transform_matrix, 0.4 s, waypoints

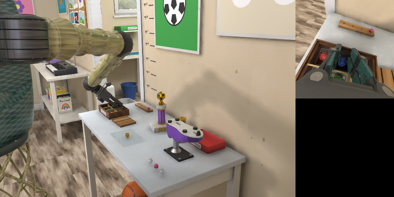R 922 88 811, 60 -38 -71, -54 -84 0, 30. Base. Camera -407 -877 1344, 84 46 -29, 48 -88 -3
matrix: 0.590 -0.544 0.596 0.922 -0.386 -0.839 -0.384 0.088 0.709 -0.003 -0.705 0.811; gripper: 0.030
base: 0.000 0.000 0.000

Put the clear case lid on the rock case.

matrix: 0.590 -0.544 0.597 0.923 -0.386 -0.839 -0.384 0.089 0.710 -0.004 -0.705 0.843; gripper: 0.025
